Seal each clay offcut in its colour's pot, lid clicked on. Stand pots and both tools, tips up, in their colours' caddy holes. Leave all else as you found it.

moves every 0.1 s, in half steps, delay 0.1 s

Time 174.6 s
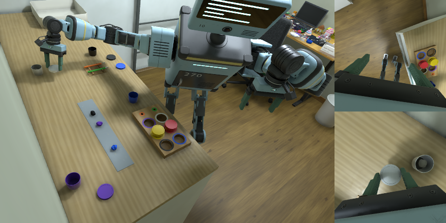C544 R376681493494596472403501523056e444652543 L607631398500600500400500495110e669610428

R406476508500530502500
R412490508500526502500
R436498506500516502500
R460500506500508502500
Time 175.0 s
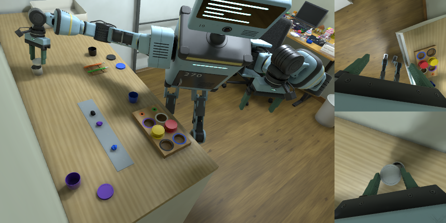C544 R359678494489596473408501540056e436644531 L607631398500600500400500495110e669610428

R480500504
hold
hold
hold
R500518500
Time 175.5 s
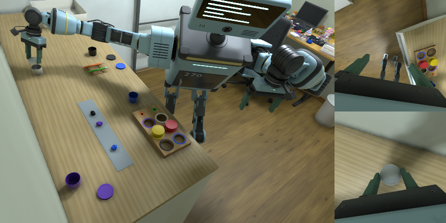C544 R356678495488595473409500542056e435643529 L607631398500600500400500495110e669610428

R498536500
R498540500
R500534500
R500528500
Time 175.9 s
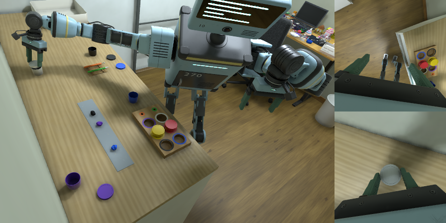C544 R356685495488596473409500542056e436647530 L607631398500600500400500495110e669610428

R500524500
R500522500
R500522500
R500520500
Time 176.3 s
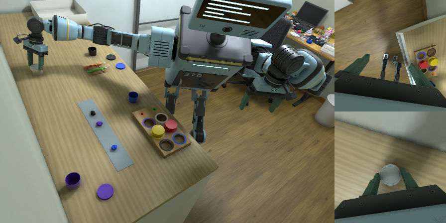C544 R356688495487595473409500541056e436648530 L607631398500600500400500495110e669610428

hold
hold
R500498500
R502474498502498498500
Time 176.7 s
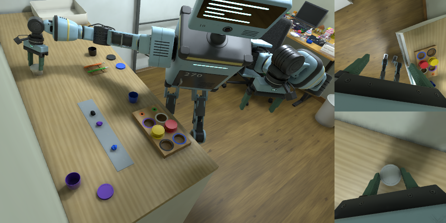C544 R356689495487595473409500541056e436648530 L607631398500600500400500495110e669610428

R514442484504486502500
R532424470508474506500
R552438452512464508500e504478516
R568462436512456508500
